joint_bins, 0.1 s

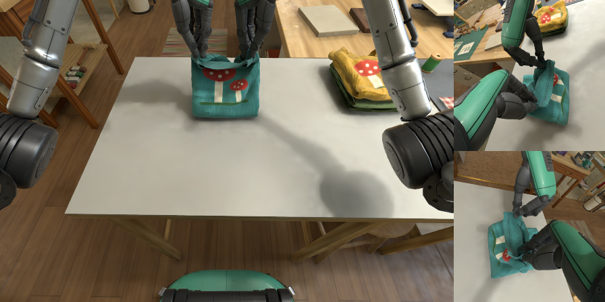R joints 70 16 -29 86 64 -99 -8, 562 -47 1002, -16 6 -99, 57 82 -4, 0, tips 15 41 125, 22 54 127, 2 50 125, -12 47 121, -28 49 109. L joints 71 19 -31 86 67 -98 -8, 560 57 1004, -15 -5 -99, -56 83 4, 0, tips 13 -42 125, 22 -51 126, 2 -49 126, -13 -47 121, -27 -49 109. Torso joints 205. Base. Head 0 46. Camera 153 0 1240, 56 0 -83, 0 -100 0

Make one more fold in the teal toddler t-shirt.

131 126 127 117 127 131 123 0 128 128 128 128 128 128 128 128 128 128 128 128 128 128 128 131 125 127 118 127 131 123 0 128 128 128 128 128 128 128 128 128 128 128 128 128 128 128 128 128 128 128 128 128
